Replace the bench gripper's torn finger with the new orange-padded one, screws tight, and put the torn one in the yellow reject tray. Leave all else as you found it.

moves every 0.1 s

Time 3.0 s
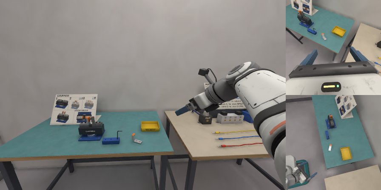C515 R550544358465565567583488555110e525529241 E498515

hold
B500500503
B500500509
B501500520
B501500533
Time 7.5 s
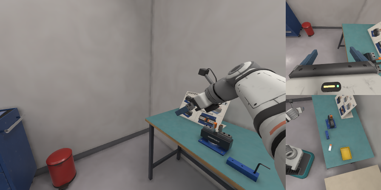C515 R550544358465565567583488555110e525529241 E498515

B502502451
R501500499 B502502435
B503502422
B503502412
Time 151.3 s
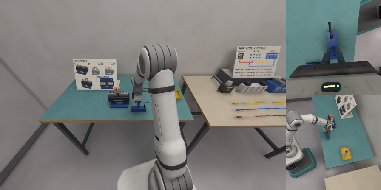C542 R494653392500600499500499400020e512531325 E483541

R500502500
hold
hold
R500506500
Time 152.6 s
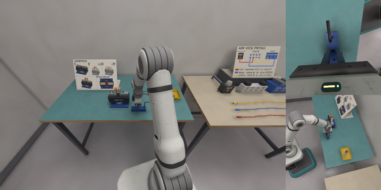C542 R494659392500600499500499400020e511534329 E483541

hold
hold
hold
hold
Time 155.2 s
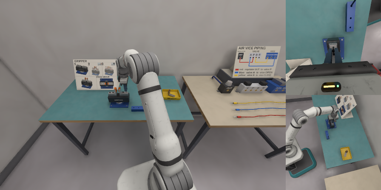C542 R468632415500600499500499400008e501540334 E483541

R500511500
R500508500
R500504500
hold
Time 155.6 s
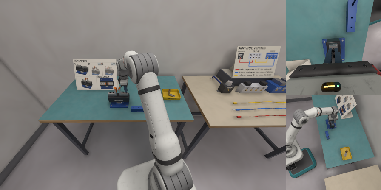C542 R468635415500600499500499400008e501541335 E483541

hold
hold
R500503499
R500505500500500500515
R500504500500500500511
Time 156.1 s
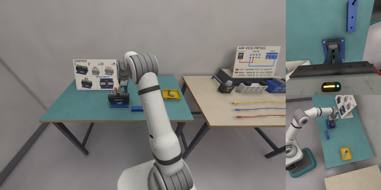C542 R468636415500600499500499400009e501542335 E483541

hold
hold
hold
hold
R500495500
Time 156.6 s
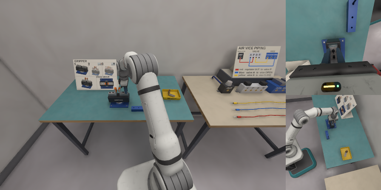C542 R468636415500600499500499400019e501542335 E483541

R502490499
R513485493
R525484486500500501507
R534489481500500503500
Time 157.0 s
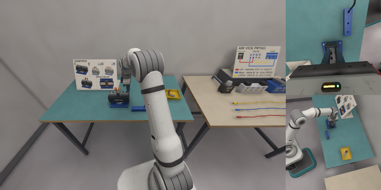C542 R475630411499600499500499400024e504537331 E483541

R538498478500500503500
R540503478500500502500
R540503477500500502500
R540502477499500502500
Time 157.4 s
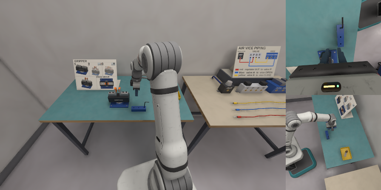C542 R493631401494600500500500400026e514529322 E483541

R539503477499500502500
R536508479500500502500
R531513482500500502500
R518515490
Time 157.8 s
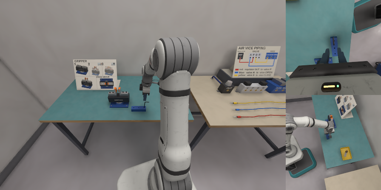C542 R507635392491600499499499400026e521525316 E483541

R505514497
R499508500
hold
hold
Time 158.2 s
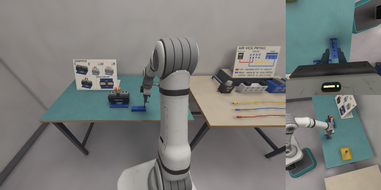C542 R507638392491600499500499400026e521526317 E483541

R500506500500499500500
R499512500499499500500
R499518500
R498520500
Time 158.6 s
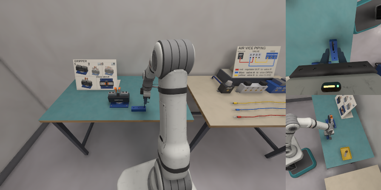C542 R507644392491600498500498400026e521527320 E483541

R498522500
R498521500
R499517500
R499511500
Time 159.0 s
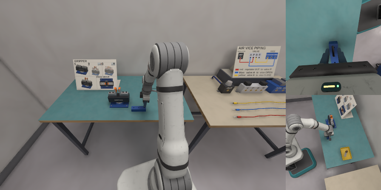C542 R506652392491600498500498400026e520530325 E483541

R500505499
hold
R500500500
R500500500500500500474
hold
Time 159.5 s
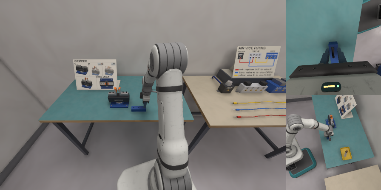C542 R506653392491600498500498400026e519531326 E483541

hold
hold
hold
hold
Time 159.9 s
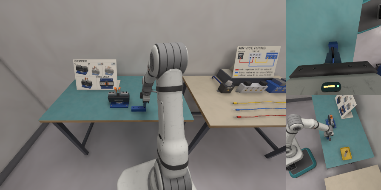C542 R506653392491600498500498400005e519531325 E483541

hold
hold
R501488500
R502475500
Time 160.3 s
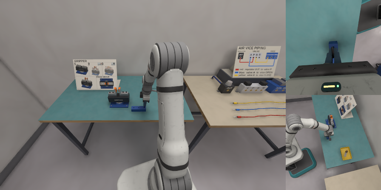C542 R506650392491600498500498400004e520530324 E483541

R503469500
R503468500
R503464500
R504463498
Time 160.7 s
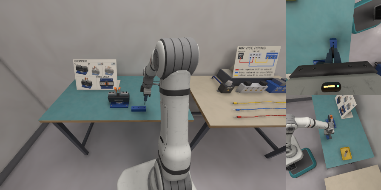C542 R507635392491600498500498400004e521526316 E483541

R503476498
hold
hold
hold
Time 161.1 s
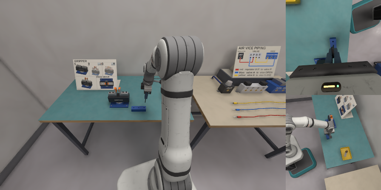C542 R508631392491600498500498400004e522524313 E483541

R487494506500493499500
R474489513501486499500
R468488516501483498500
R469487515500483498500
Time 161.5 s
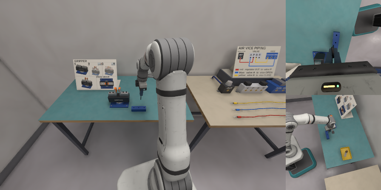C542 R497627397494600497520498402004e518526316 E483541

R469487514500483499500
R468488515501484499500
R469488515501484499500
R469487515501483499500
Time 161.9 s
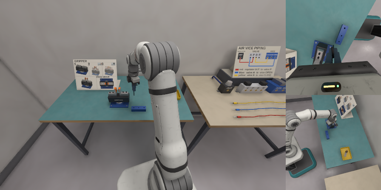C542 R484621404497600497544498410004e512529321 E483541

R469487515501483499500
R469487515501483499500
R469488515501484499500
R470489515501484499500
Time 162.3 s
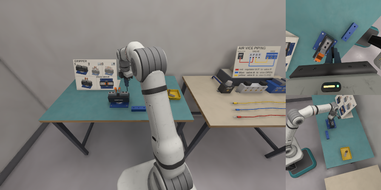C542 R471616410499600497565498424004e505534327 E483541

R471494515502484500500
R475501513502486500500
R485507507501492500500
R495510502
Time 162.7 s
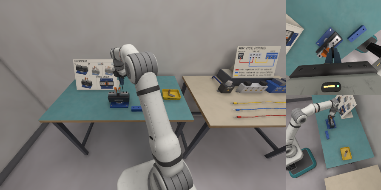C542 R462617415500600499577499436004e500539332 E483541

R500507500
hold
hold
hold
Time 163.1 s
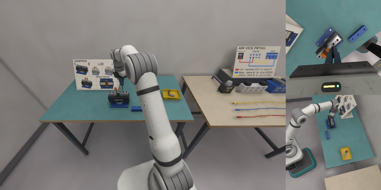C542 R462618415500600499577499436004e499540332 E483541

R500505499
R500510499
R500510500
R500506501
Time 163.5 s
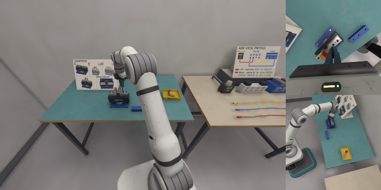C542 R462622415500600499577499436004e499540333 E483541

R500505500
R500505499
R500504500
R500502500
hold
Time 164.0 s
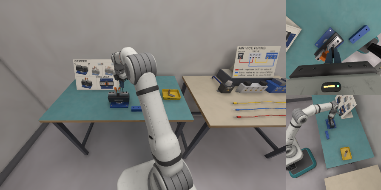C542 R462623415500600499577500436004e499541333 E483541

hold
R500501500500522500500
R500501500500545500500
R500501500500554500500
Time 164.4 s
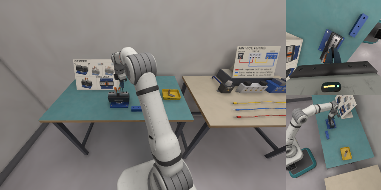C542 R462623415500600499543499410004e499541333 E483541

R500501500500555500500
R500501499500556500500
R500501499500556500500
R500501499500555500500
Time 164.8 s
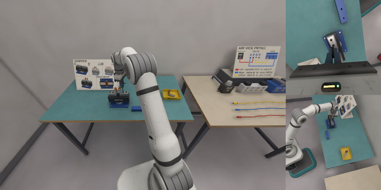C542 R462623415500600500463500407004e499540333 E483541

R500501500499555500500
R500501500499555501500
R500501500500555501500
R500501499500555500500
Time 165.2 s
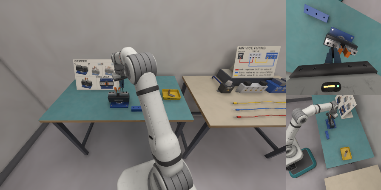C542 R462623415500600499407499464004e499540333 E483541

R500501499500555500500
R500501500500555500500
R500501500499555500500
R500501500499554500500
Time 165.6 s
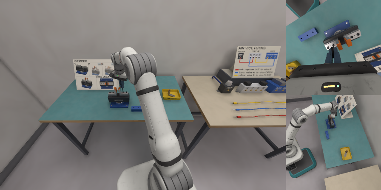C542 R462624415500600499410501544004e499541333 E483541

R500501500500554500500
R500501499500555500500
R500501500500555500500
R500501500500555500500
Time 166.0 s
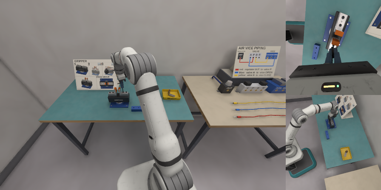C542 R462624415500600499471501596004e499541333 E483541

R500501500500555500500
R500501500500555500500
R500501500500554500500
R500501500500554500500
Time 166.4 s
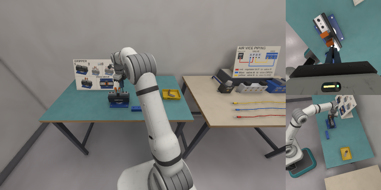C542 R462624415500600499550501587004e499541333 E483541

R500500500500550500500
R500497500
R500494500500498500500
R500493499500472500500
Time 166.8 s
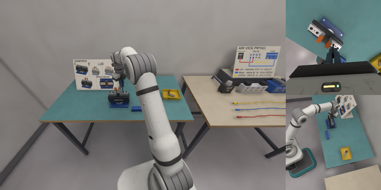C542 R462622415500600499569501573004e499541333 E483541

R500497499500455500500
R500500500500448500500
R500500500500446500500
R500499500500446500500
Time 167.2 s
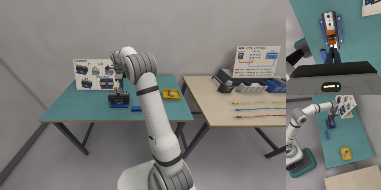C542 R462622415500600499498501600004e499540333 E483541

R500499499500447500500
R501500499500447500500
R501500500499446500500
R500500500499446500500
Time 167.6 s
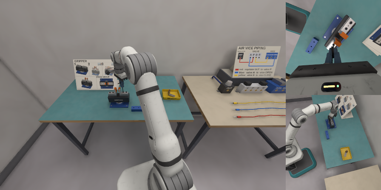C542 R462622415500600499426501568004e499540333 E483541

R500500500500447500500
R500500499500447500500
R501499499500446500500
R500500500500446500500
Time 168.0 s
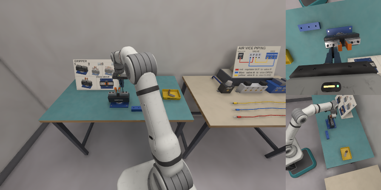C542 R462622415500600499400500494004e499540333 E483541

R500500500500446500500
R500500500500446500500
R501500500500447500500
R501500500500447500500
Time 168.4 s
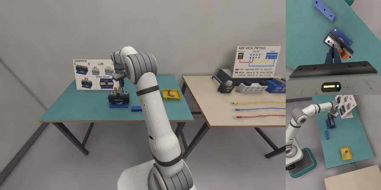C542 R462622415500600499435499424004e499540333 E483541

R500500500500446500500
R500500500500446500500
R500500500500447500500
R500499500500447500500
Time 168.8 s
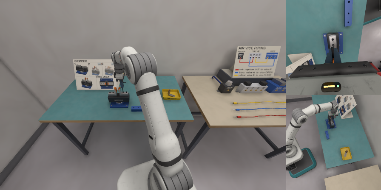C542 R462622415500600498510499400004e499540333 E483541

R500499500500446500500
R500500500500446500500
R500500501501446500500
R499500500501447500500
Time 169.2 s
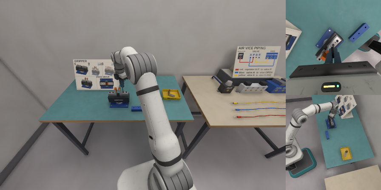C542 R462622415500600499579499438004e499541333 E483541

R499500500500450500500
R500503500500469500500
R501505500500489500500
R501504499
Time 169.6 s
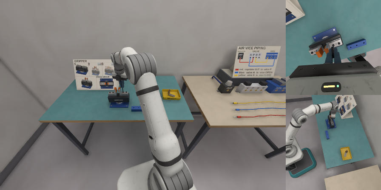C542 R462624415500600499596500472004e499541333 E483541

hold
R500501500
hold
R500501500500504500500
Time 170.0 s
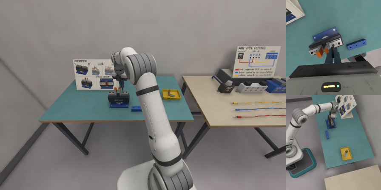C542 R462624415500600499596500471004e499541333 E483541

R500501500500523500500
R500501500500543500500
R500501500500553500500
R500501500500555500500
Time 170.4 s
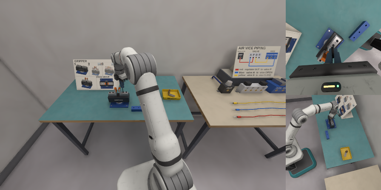C542 R462624415500600499561499420004e499541333 E483541

R500501500500555500500
R500501500500555500500
R500501499500555500500
R500501499500555500500
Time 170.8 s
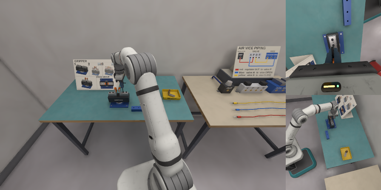C542 R462624415500600499483499401004e499541333 E483541

R500501500500555500500
R500501500500555500500
R500501500500555500500
R500501499500555500500
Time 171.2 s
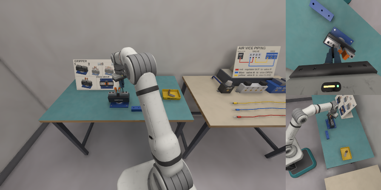C542 R462624415500600499416500446004e499541333 E483541

R500501500500555500500
R500501500500555501500
R500501500500555501500
R500501500500555500500
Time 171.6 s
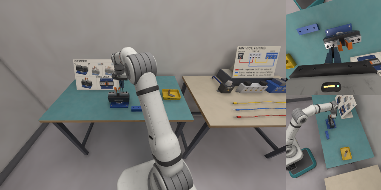C542 R462624415500600499403500525004e499540333 E483541

R500501500500555500500
R500501500500555500500
R500501500500555500500
R500501500500554500500
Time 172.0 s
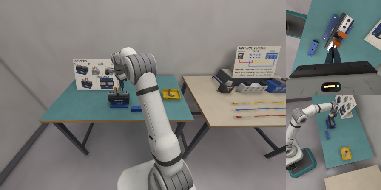C542 R462624415500600499452501588004e499541333 E483541

R500501500500554500500
R500501500500555500500
R500501500500555500500
R500501500500555500500
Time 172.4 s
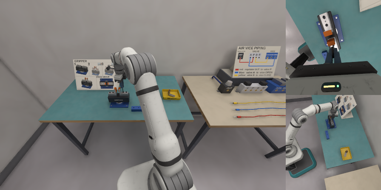C542 R462624415500600499521501598004e499541333 E483541

R500501500500555500500
R500500500500550500500
R500497500
R500494500500498500500
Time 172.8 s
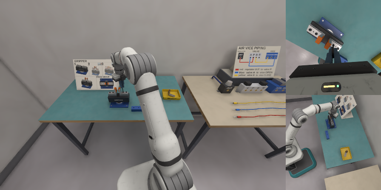C542 R462623415500600499575501566004e499541333 E483541

R500493499500472500500
R500497499500454500500
R500500500500447500500
R500500500500447500500
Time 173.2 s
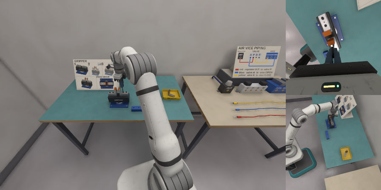C542 R462622415500600499518501598004e499540333 E483541

R500499500500447500500
R500499499500446500500
R500500499500446500500
R501500500499447500500
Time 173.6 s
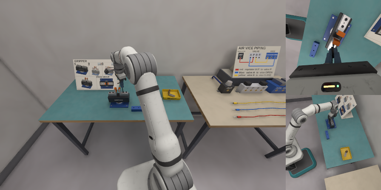C542 R462622415500600499442501581004e499540333 E483541

R501500500499447500500
R500500500500446500500
R500500500500446500500
R500500499500447500500
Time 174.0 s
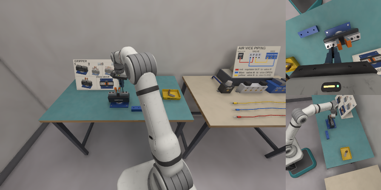C542 R462622415500600499401500514004e499540333 E483541

R501500500500447500500
R501499500500446500500
R500499500500446500500
R500500500500446500500
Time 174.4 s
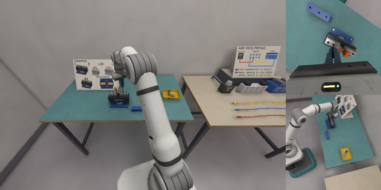C542 R462622415500600499421499438004e499540333 E483541

R500500500500446500500
R500500500500447500500
R500500500500447500500
R500500500500446500500
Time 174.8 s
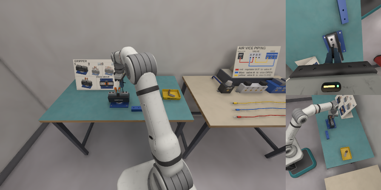C542 R462622415500600499490498401004e499540333 E483541

R500500500500446500500
R500500500500447500500
R500500500500447500500
R500499500501446500500
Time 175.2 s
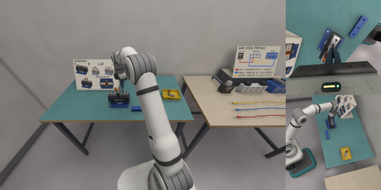C542 R462623415500600498564499424004e499541333 E483541

R500499500501446500500
R500500500500450500500
R500503500500469500500
R500506500500489500500
